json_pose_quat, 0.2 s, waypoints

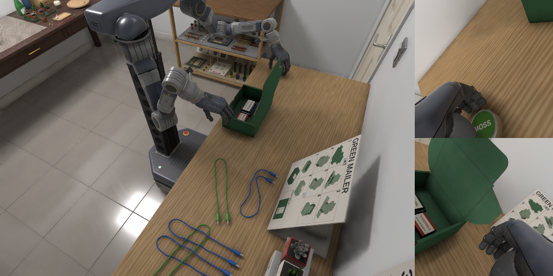R 451 -246 169, 12 6 -99, 90 42 14, 42, tips 15 18 124, 21 75 125, 4 75 125, -12 76 122, -27 77 110. L 504 352 19, 0 0 -100, -91 42 0, 72, tips 15 -3 124, 21 -90 126, 4 -90 125, -13 -91 122, -28 -93 108. Base. Camera 756 -826 848, -34 54 -77, 88 48 -5
{"right": {"position": [0.451, -0.246, 0.169], "rotation": [0.035, 0.537, 0.841, 0.059], "gripper": 0.042, "thumb": [0.015, 0.018, 0.124], "index": [0.021, 0.075, 0.125], "middle": [0.004, 0.075, 0.125], "ring": [-0.012, 0.076, 0.122], "little": [-0.027, 0.077, 0.110]}, "left": {"position": [0.504, 0.352, 0.019], "rotation": [0.001, -0.538, 0.843, 0.000], "gripper": 0.072, "thumb": [0.015, -0.003, 0.124], "index": [0.021, -0.090, 0.126], "middle": [0.004, -0.090, 0.125], "ring": [-0.013, -0.091, 0.122], "little": [-0.028, -0.093, 0.108]}, "base": [0.000, 0.000, 0.000]}

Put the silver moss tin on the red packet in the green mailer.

{"right": {"thumb": [0.015, 0.019, 0.124], "ring": [-0.012, 0.075, 0.122]}, "left": {"position": [0.504, 0.351, 0.020], "rotation": [0.001, -0.538, 0.843, 0.001], "gripper": 0.068, "thumb": [0.015, -0.007, 0.124], "index": [0.021, -0.087, 0.126], "middle": [0.004, -0.086, 0.125], "ring": [-0.013, -0.087, 0.122], "little": [-0.028, -0.086, 0.109]}}
